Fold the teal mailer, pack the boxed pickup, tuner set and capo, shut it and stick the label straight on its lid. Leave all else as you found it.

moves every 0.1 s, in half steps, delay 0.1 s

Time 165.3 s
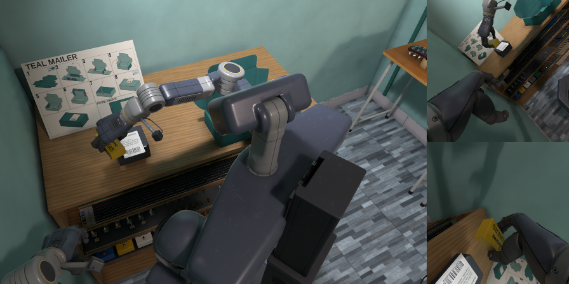C548 R423705427463587532424491436045t515514624i524574625m506574625r490542556l478541551e521678476 L424700332499600509513509401059t515490624i524416625m507416625r490460567l479462559e456710265

Rt499521496m500489497r499501499l500501500
hold
hold
B500499499
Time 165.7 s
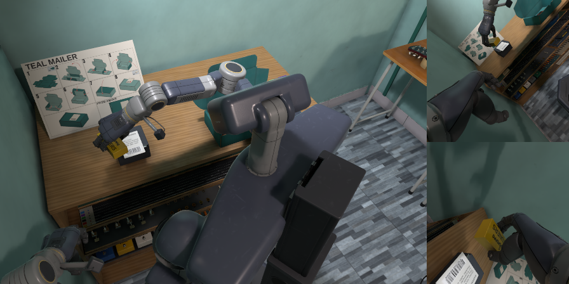C548 R424705427464588531424491436045t515514624i524574625m506574625r490543556l478542551e521678476 L423701332499600509513509401059t515490624i524416625m507416625r490460567l479462559e456710265

R504496501500498500500 L504498501 B497495492
R504498501 B491487479
B484478465
B478470452
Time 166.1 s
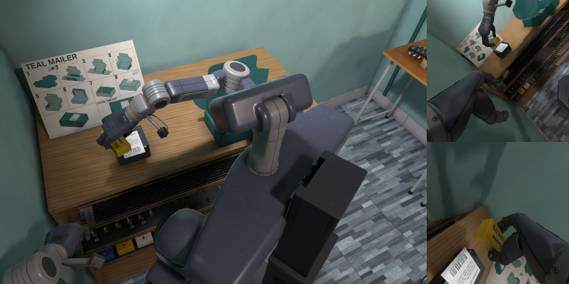C548 R428705431465588532422492438045t515514624i524574625m506574625r490543556l478542551e528678478 L424701336500600509510509401059t515490624i524416625m507416625r490460567l479462559e456710268

B473463441
B470459434
B468457431
B468457430
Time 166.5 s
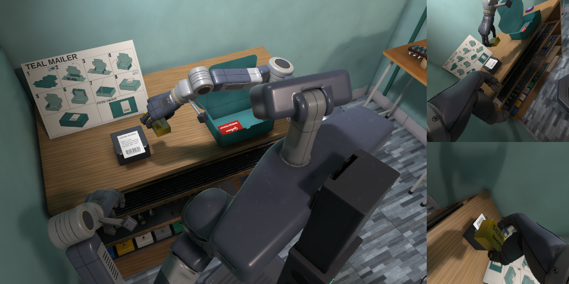C548 R458705451470588537414491450045t515514624i524574625m506574625r490543556l478542551e568678482 L440700358500600509495509400059t515490624i524416625m507416625r490460567l479462559e461710288

B469459432
B472463437
B476468446
B482474458
